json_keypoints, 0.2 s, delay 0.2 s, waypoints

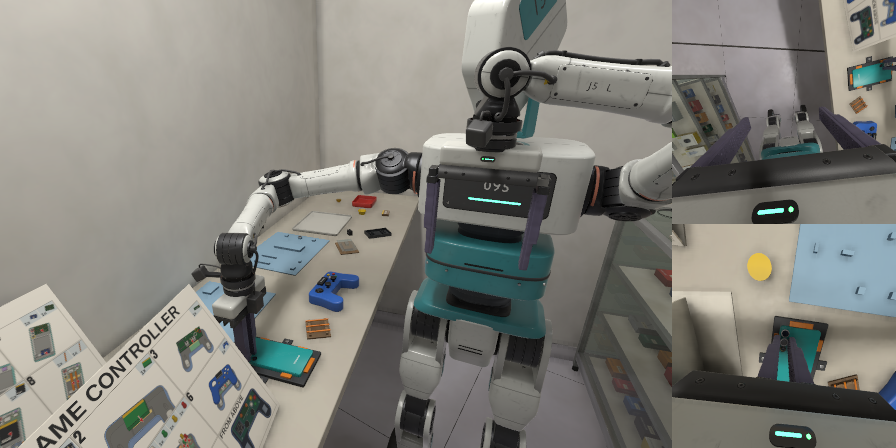R 426 -451 35, 0 0 -100, -100 -10 0, 15. L 373 -15 348, 0 0 -100, 0 -100 0, 128. Base. Camera 931 3 611, -84 -39 -38, -41 91 -1
{"right": {"points": [425.8, -450.8, 154.9, 443.1, -449.2, 34.9, 408.5, -452.6, 34.9]}, "left": {"points": [372.7, -15.2, 468.2, 372.7, -89.2, 348.2, 372.7, 58.8, 348.2]}, "base": [0.0, 0.0, 0.000]}

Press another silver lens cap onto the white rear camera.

{"right": {"points": [425.6, -450.8, 159.3, 439.5, -449.6, 39.3, 411.9, -452.3, 39.3]}, "left": {"points": [372.2, -15.5, 468.3, 372.3, -89.5, 348.3, 372.2, 58.5, 348.3]}, "base": [-0.7, 0.0, 0.000]}
